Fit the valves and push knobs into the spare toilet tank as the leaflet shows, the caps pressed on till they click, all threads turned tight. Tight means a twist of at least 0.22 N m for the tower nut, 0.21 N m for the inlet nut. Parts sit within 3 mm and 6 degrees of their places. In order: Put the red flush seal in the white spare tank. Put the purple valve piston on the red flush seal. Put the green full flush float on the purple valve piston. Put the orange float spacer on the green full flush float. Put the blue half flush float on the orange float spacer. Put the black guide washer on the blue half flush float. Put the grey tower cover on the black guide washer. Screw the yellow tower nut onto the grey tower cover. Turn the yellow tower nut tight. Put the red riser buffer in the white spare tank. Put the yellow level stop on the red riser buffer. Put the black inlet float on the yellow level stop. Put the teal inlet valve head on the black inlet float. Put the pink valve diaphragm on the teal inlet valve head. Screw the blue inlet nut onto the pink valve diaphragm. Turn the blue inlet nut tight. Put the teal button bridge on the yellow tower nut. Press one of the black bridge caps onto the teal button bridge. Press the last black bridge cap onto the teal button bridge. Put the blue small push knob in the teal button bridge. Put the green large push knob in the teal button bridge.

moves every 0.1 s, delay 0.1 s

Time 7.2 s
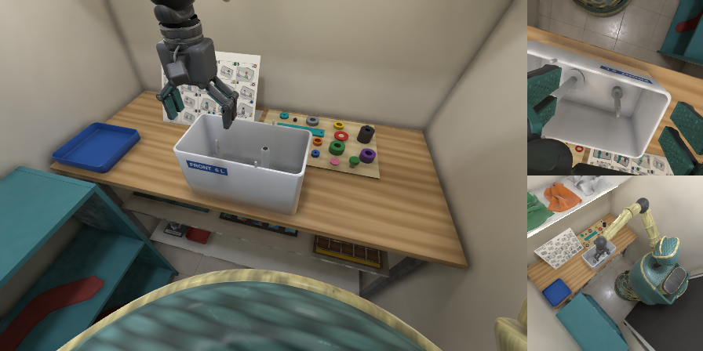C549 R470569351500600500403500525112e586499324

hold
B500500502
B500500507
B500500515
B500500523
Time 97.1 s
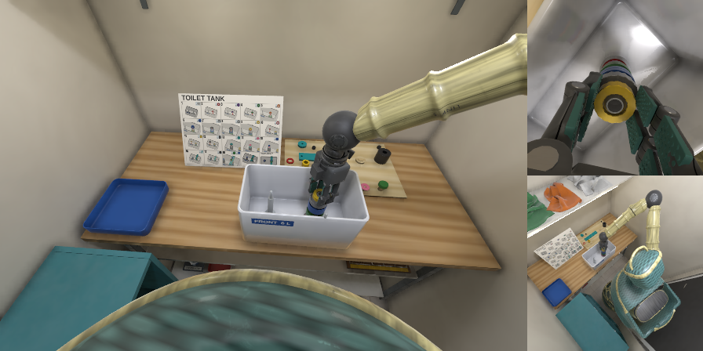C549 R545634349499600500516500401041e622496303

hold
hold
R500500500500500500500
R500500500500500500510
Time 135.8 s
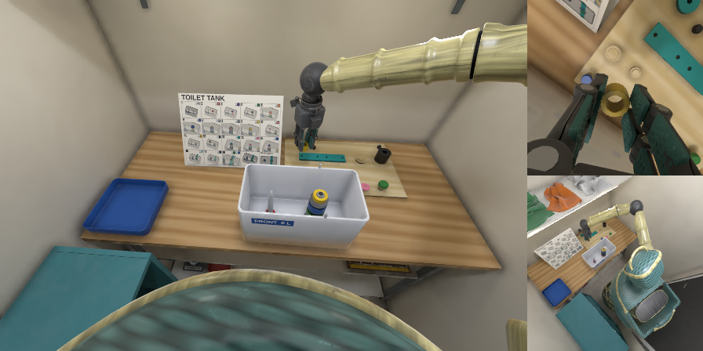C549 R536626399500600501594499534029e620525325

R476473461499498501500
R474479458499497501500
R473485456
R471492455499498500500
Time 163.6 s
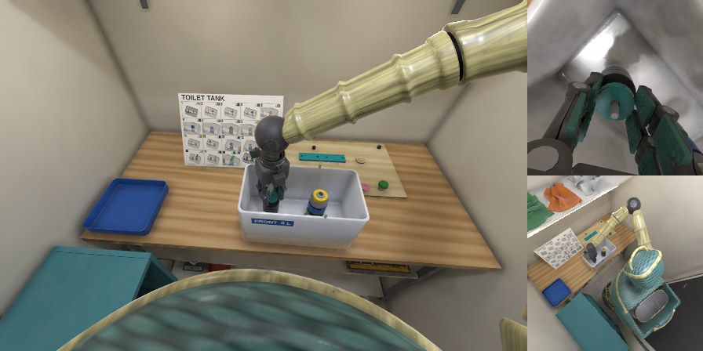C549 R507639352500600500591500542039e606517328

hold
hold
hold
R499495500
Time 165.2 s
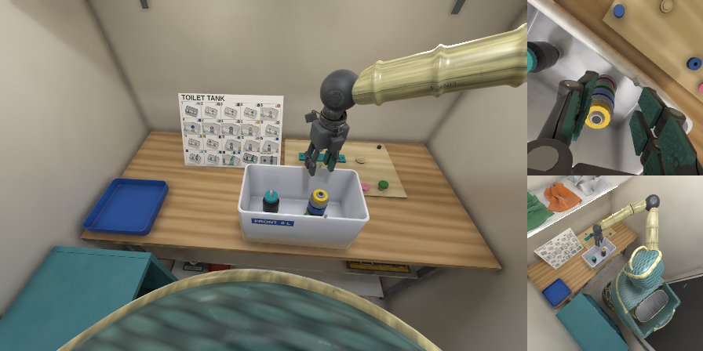C549 R546619366499600500596501527049e636513305

R552500518500505499500
R552501518500505499500
R552503519501506499500
R551508518501506500500
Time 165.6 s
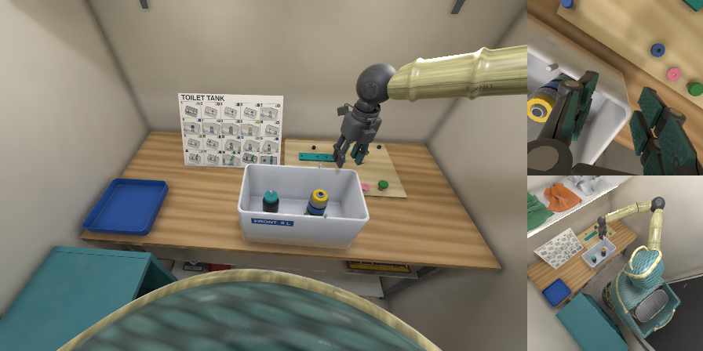C549 R569619374500600500598500519049e648518296

R548516517500505500500
R544526515500505499500
R538536514500506499500
R532542512500506499500
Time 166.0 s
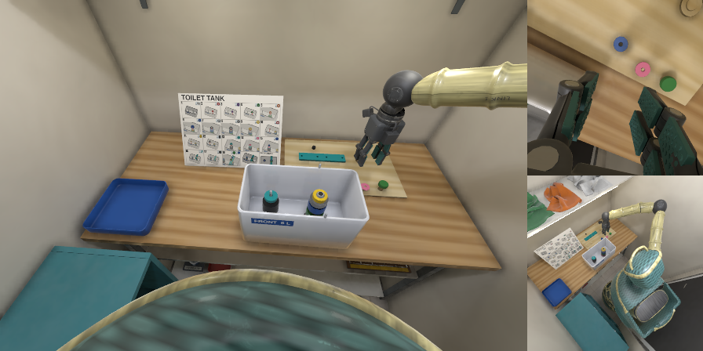C549 R591630382499600500600501509049e657527292

R526547509501505499500
R521549507501504499500
R515547505501504500500
R509542503500503500500
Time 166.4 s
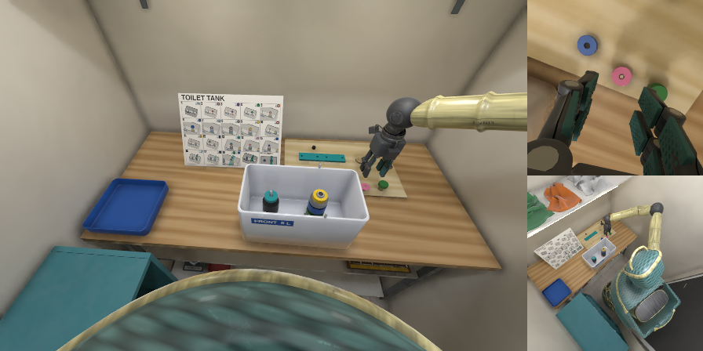C549 R601648385500600500600500503049e658535295

R504533502e500519510
R500522500
hold
R499501500
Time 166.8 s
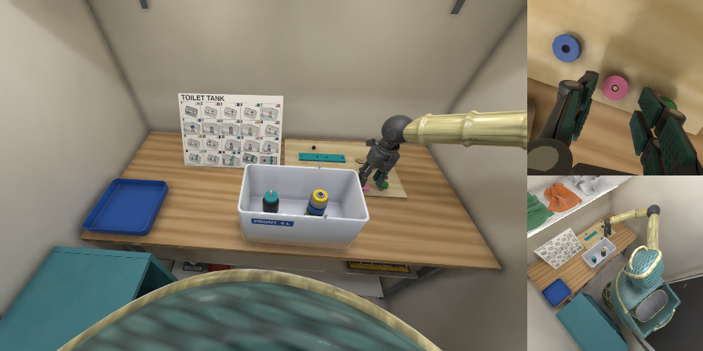C549 R602661386500600499600500501049e658543298

hold
R499500500
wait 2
R499499499
hold
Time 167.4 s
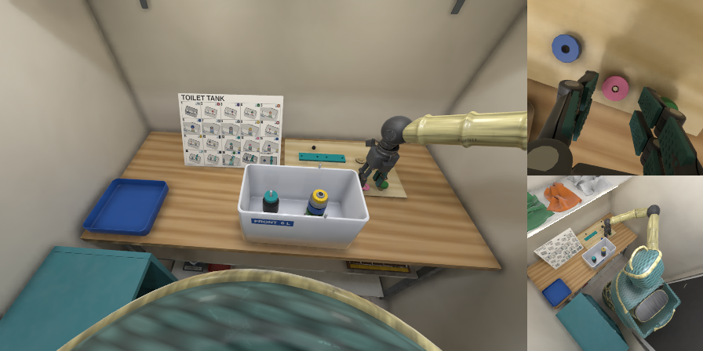C549 R602661386500600500600500501049e658543298

R499499500
hold
hold
R499508501
R499516502
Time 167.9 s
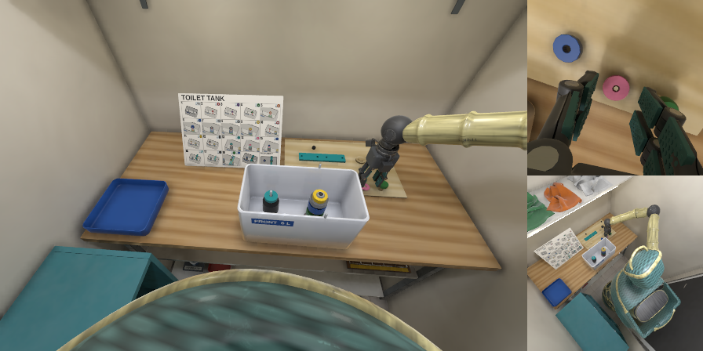C549 R602661386500600500600500501049e658543298

R500520502
R500518501
R500512499
R499505499
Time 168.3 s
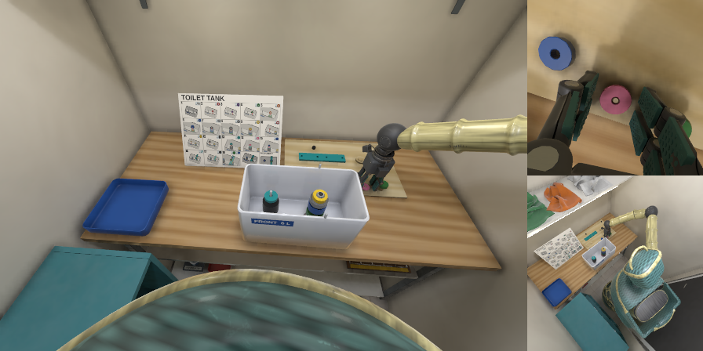C549 R602669387500600499600500501049e657547302

R499501500
hold
R500500500501500500474
hold
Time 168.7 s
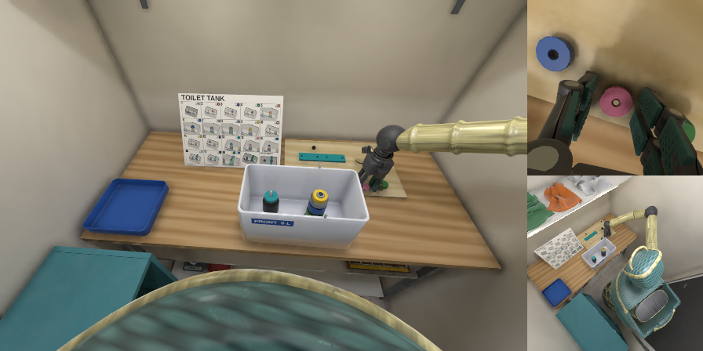C549 R602670387500600500600500501049e657547302

hold
hold
R500498500
R500488500
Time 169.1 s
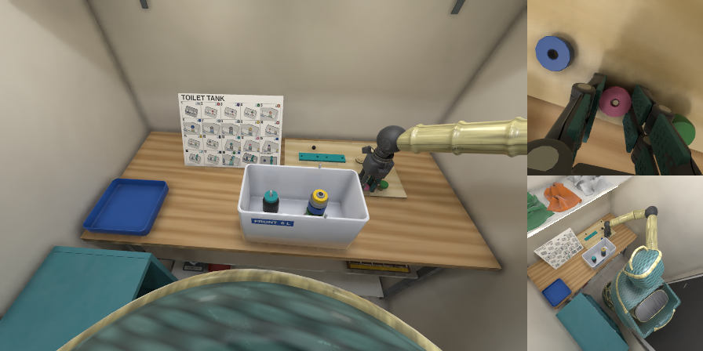C549 R602669387500600500600500501032e657547301

R499475500
R497462500
R495453499499498499500
R490448496499496500500
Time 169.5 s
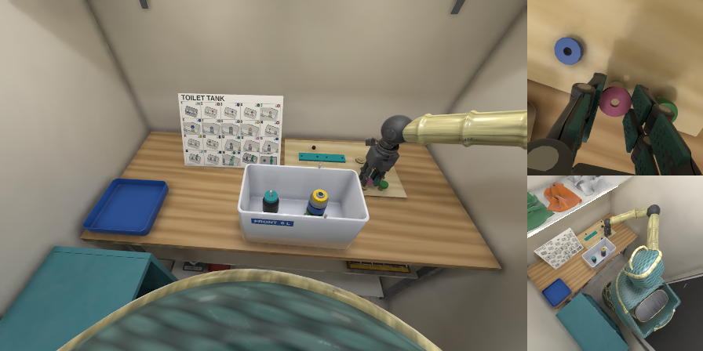C549 R602658387500600501600500501032e658542298

R485447494499495500500
R479449491500495500500
R473452489500494500500
R467457487499494500500
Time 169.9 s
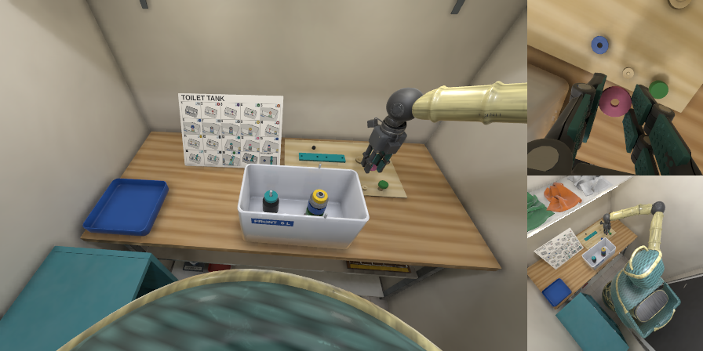C549 R593633383500600501599500510032e657528292

R462463485499495500500
R456473482499495500500e489485504
R451482480499494500500e486487509
R449491479500494501500
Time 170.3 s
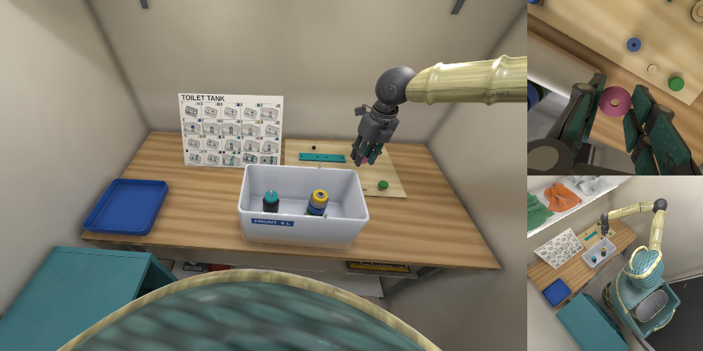C549 R575620375501600500598499518032e652520293

R448496479500495501500
R447499479500495500500
R447500479499494500500
R447500478499494501500
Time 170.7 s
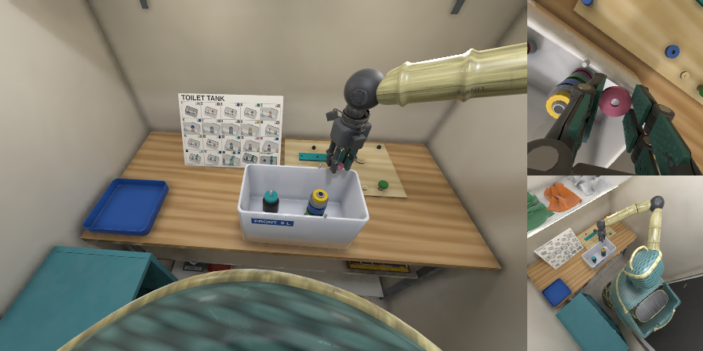C549 R555619366501600500597499525032e645516298

R448500478500494501500
R448500478500495501500
R447500478500495501500
R447501479500494501500
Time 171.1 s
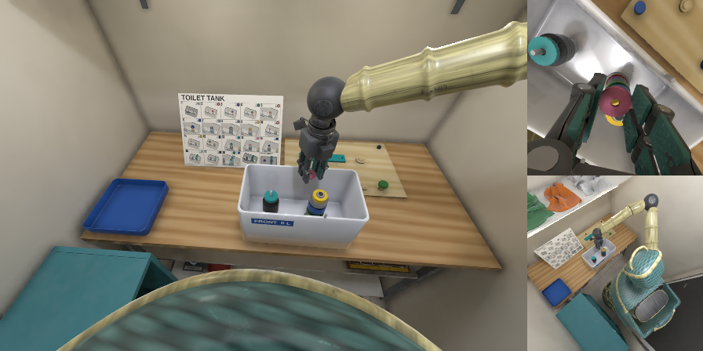C549 R530619356500600500594500534032e628510310

R449502479500494500500
R455508481500495500500
R463516485499497501500
R478520491499498501500
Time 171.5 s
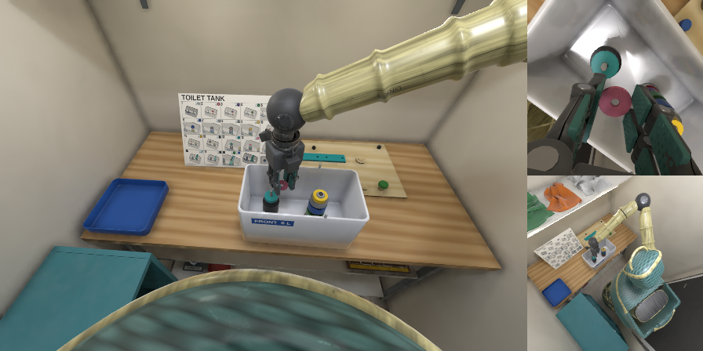C549 R513622348501600500591499541032e616507317

R491519497
R499512499
hold
hold
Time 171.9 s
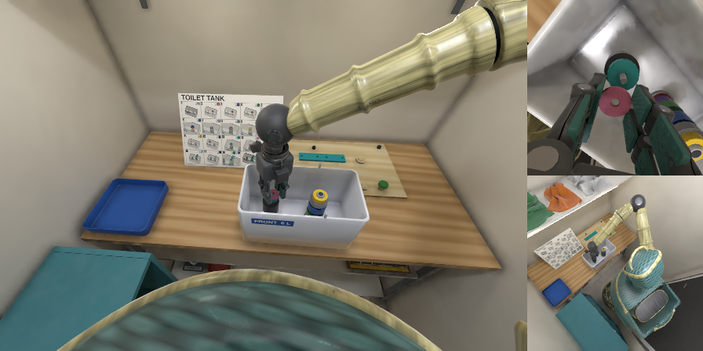C549 R509628346500600500591500542032e609510322

hold
R498502507
R496504513
R496506514
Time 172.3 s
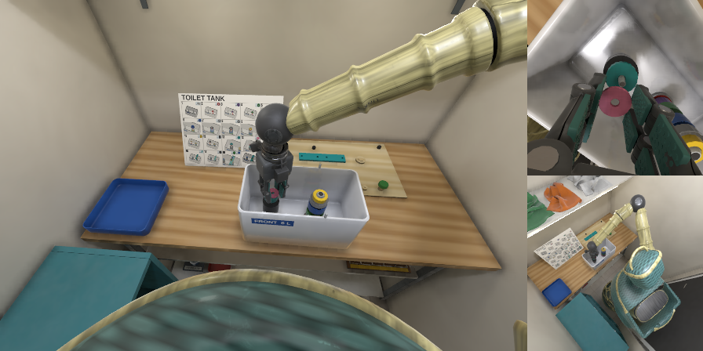C549 R508629348500600500591500542032e609510323

R498507510
R499508504e500507505
R500508501
R500505500
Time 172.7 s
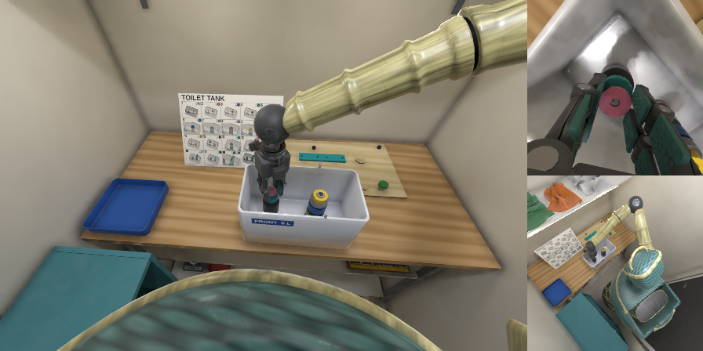C549 R507633352500600500591500542032e607514326

hold
hold
hold
R500504500
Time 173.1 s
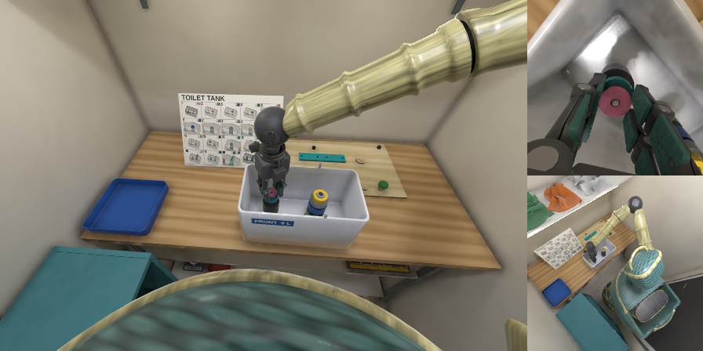C549 R507633352500600500591500542032e607514326

R500508500
R499509500
R499507500
R500504500
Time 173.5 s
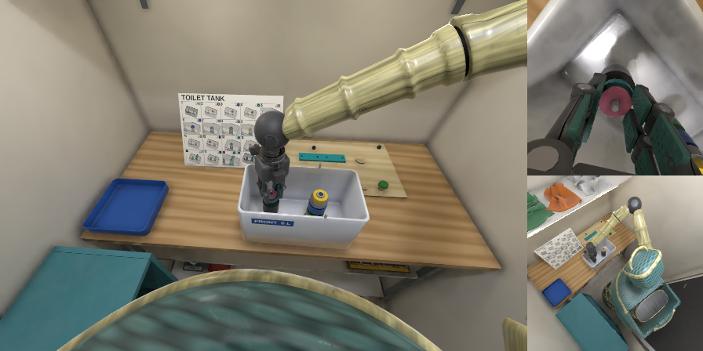C549 R507636352500600500591500542032e607516327

hold
hold
R500500500
hold
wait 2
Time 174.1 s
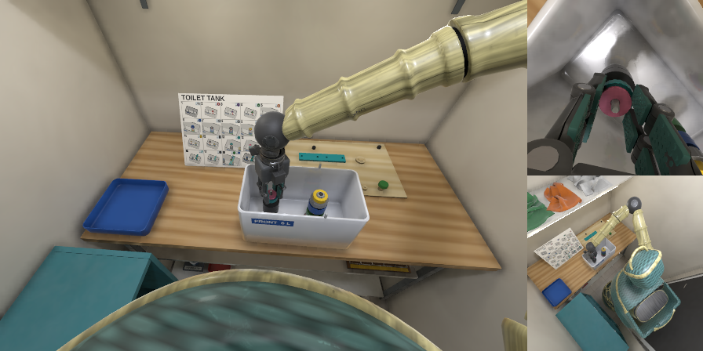C549 R507636352500600500591500542032e607516327

R500500500500500500514
hold
hold
hold
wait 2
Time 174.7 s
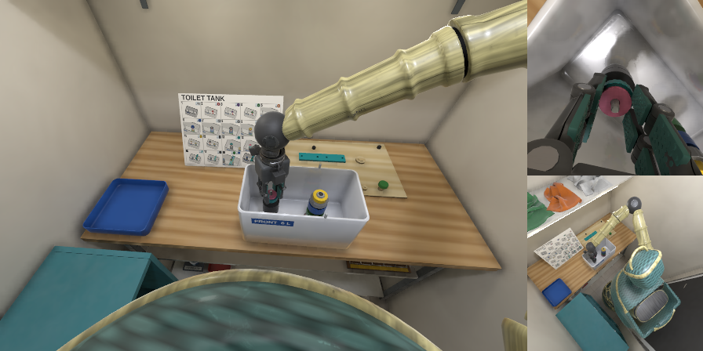C549 R507636352500600500591500542042e607516327

hold
hold
R499495500
R499485500
R502474501500498500500
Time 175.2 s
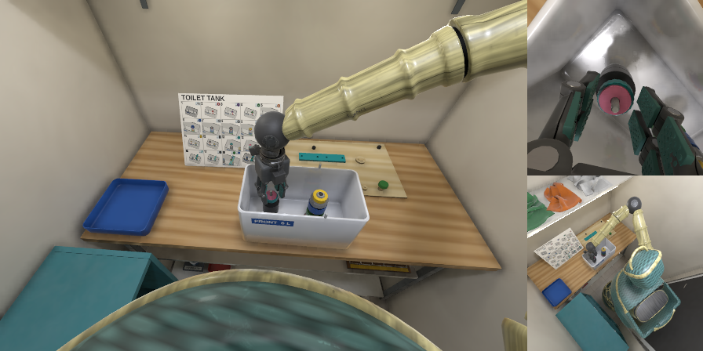C549 R507636352500600500591500542046e607515327

R507466503500493500500
R514466507500488500500
R524476513500484500500
R532486517500482500500
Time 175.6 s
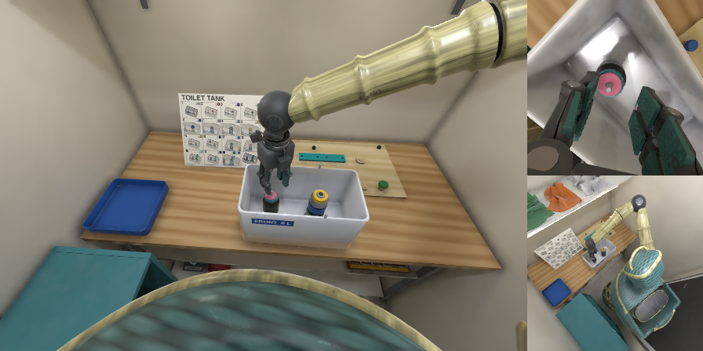C549 R510623353500600500586500550046e613511321

R535494519500481500500
R535499519500482500500
R535501519500482499500
R535500520500482499500
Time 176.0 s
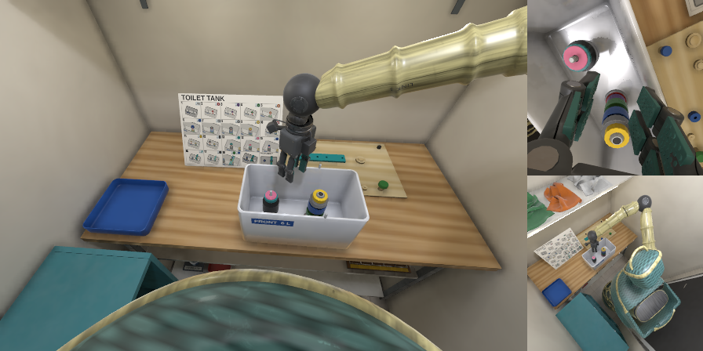C549 R527619362499600500567500574046e629518314

R536500520500482500500
R536501519500482500500
R536500519500481499500
R535500519500481499500
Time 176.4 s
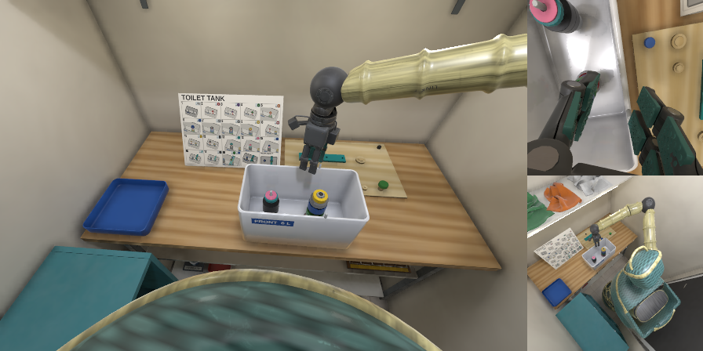C549 R542619371499600500544500590046e640524309

R535500519500482499500
R535502519500482500500
R536504519500482500500
R534509519500482499500e516518493
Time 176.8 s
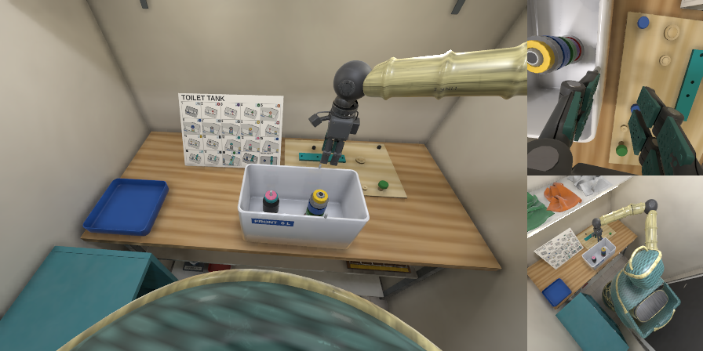C549 R558620379499600500518500598046e648530305

R532514518500482499500
R530520517500482500500
R527525515500482500500
R524529513501481499500
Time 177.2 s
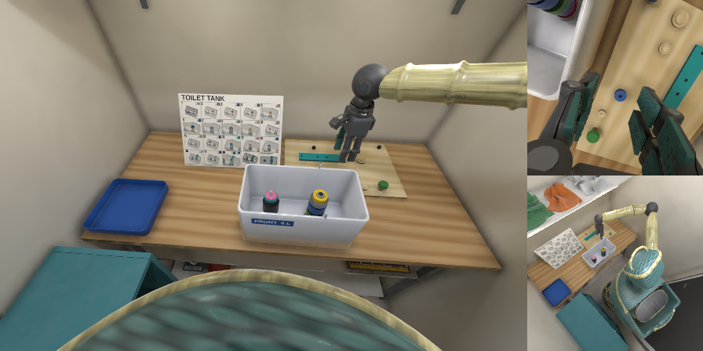C549 R572626387499600499491501600046e653539304

R521533511501481499500
R517535509500482500500
R515536508500482500500
R513537506500483500500
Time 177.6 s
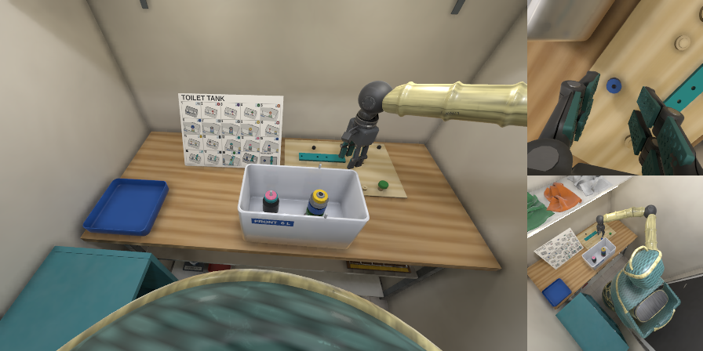C549 R580641392500600499464500593046e655548305

R509538505501487500500
R506535504501492500500
R503529501500496500500
R501519500
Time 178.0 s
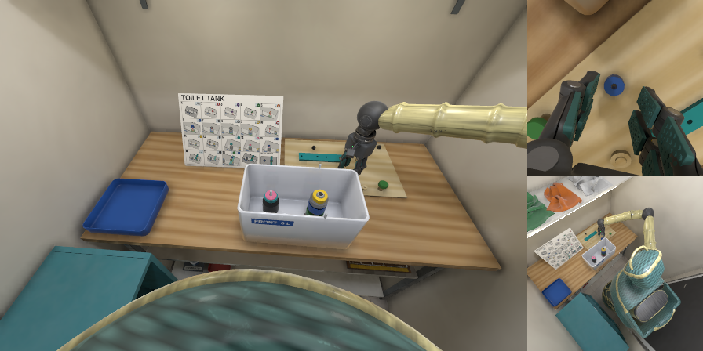C549 R584657394500600500448500586046e655556307

R500509500
hold
hold
R499508500
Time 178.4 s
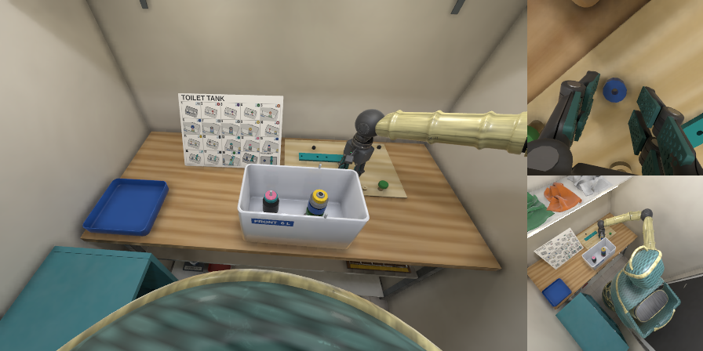C549 R584660394500600500448500585046e655557308

R500517500
R500522500
R500519500e500511502
R500512500e500510502
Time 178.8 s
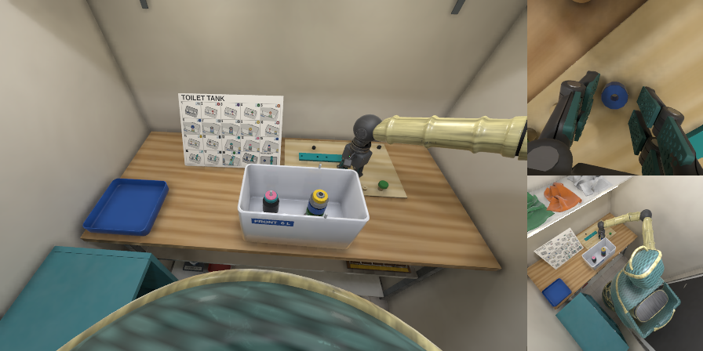C549 R584668394500600499448500586046e654561310

R500505500
hold
hold
R499500499501500499473
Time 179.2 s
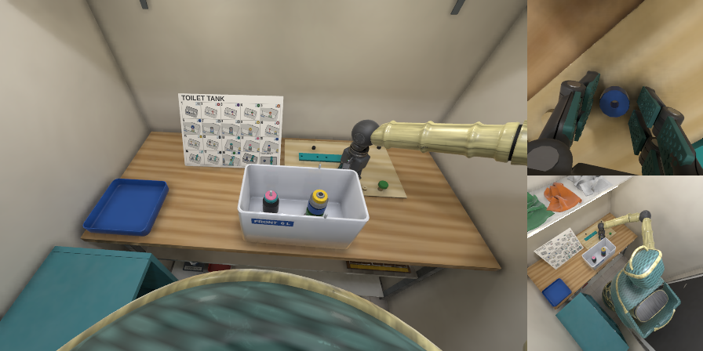C549 R584670394500600500448500586046e654562310

hold
hold
R500499500
R500498500
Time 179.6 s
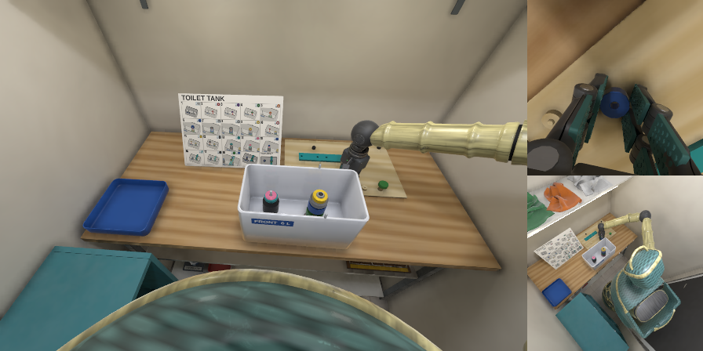C549 R584670394500600500448500586029e654562310

R500488500
R499476500500499500500
R498463500500497500500
R496456499499494500500
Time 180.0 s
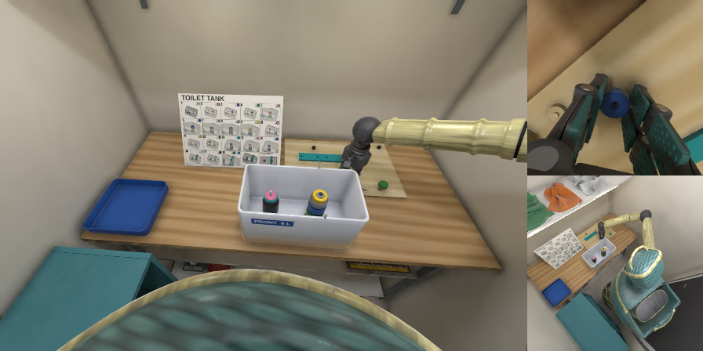C549 R584665394500600501448500585029e654559309

R492452497499488500500
R487453495499483500500
R483455492500481500500
R479456491500481500500
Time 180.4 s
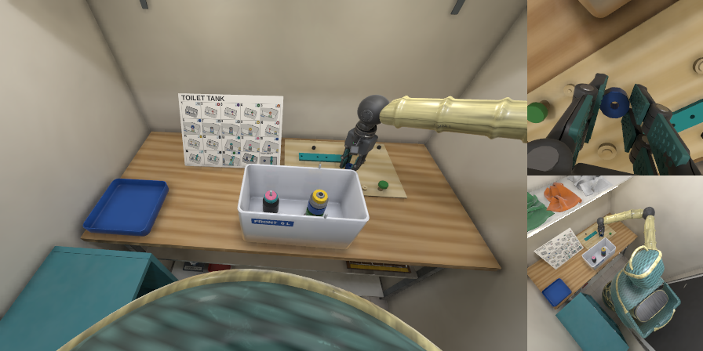C549 R581643392500600500432500573029e655547305

R475459489499481500500e496483498
R471462487499481500500e494486501
R467468485499481500500
R463473483499481500500
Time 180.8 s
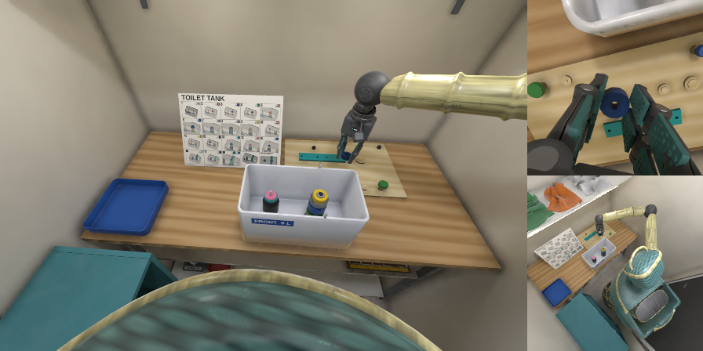C549 R571628388500600501415500553029e653542304

R459482481499481500500
R456489480500481501500
R456495480500481501500
R455498480499480500500
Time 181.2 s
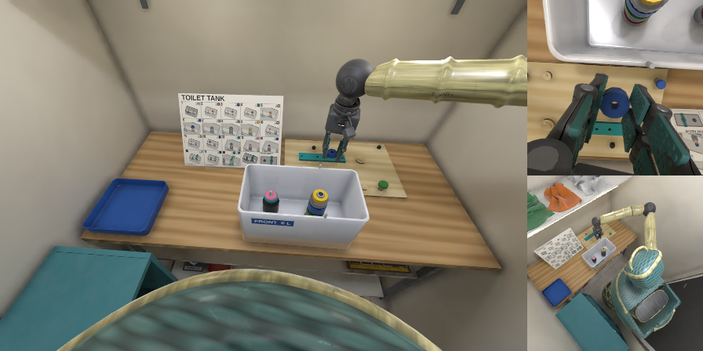C549 R552619378500600501403500524029e646536310

R455500479499481500500
R455500479500481500500
R455500479500481501500
R455500479500481501500
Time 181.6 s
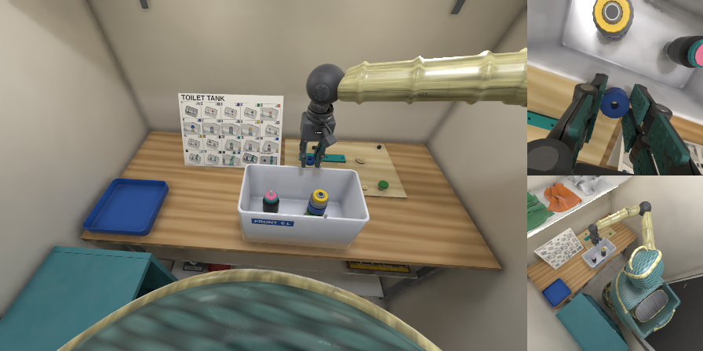C549 R533618369501600500400501494029e636534318

R455501479500481501500
R456502480499481500500e474503521
R460508481499483500500
R465514484500486500500
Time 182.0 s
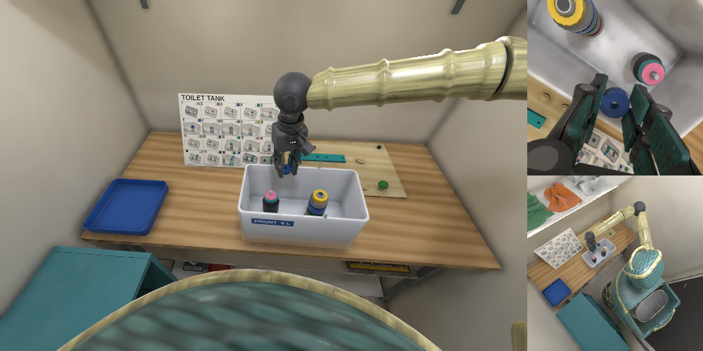C549 R516619361500600500405501470029e627534325

R478518490500492501500
R490518495
R499512498
hold
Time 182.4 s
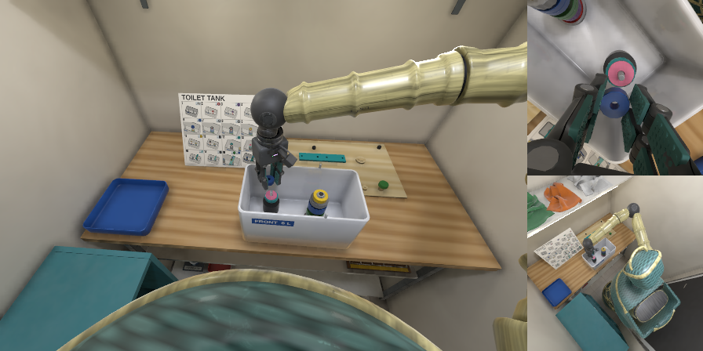C549 R506626357500600500410500457029e619538331

hold
R499499500
R500500499
R502502494
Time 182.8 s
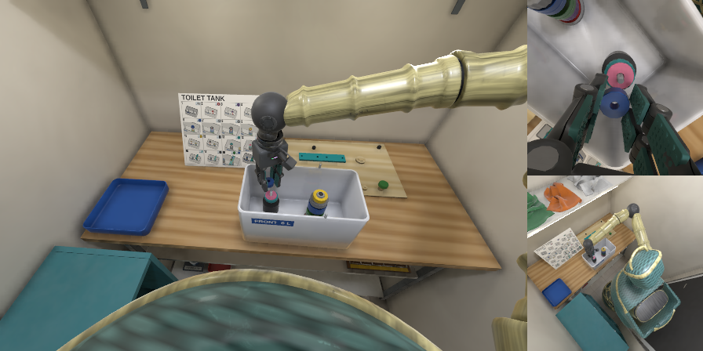C549 R506627356500600500410500457029e619538331

R504504488
R503504488
R502505492
R501508496
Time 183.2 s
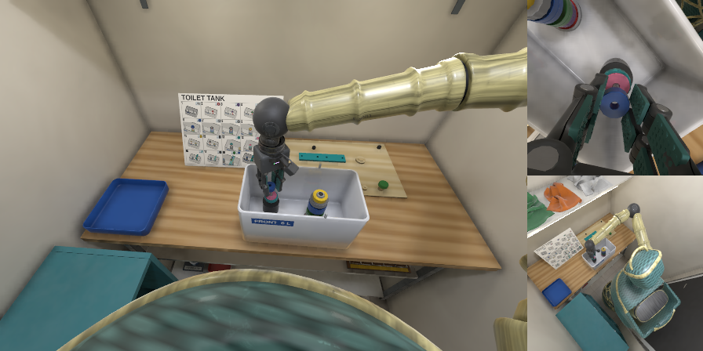C549 R507628352500600500410500457029e621538331

R500509499
R500506499
hold
hold
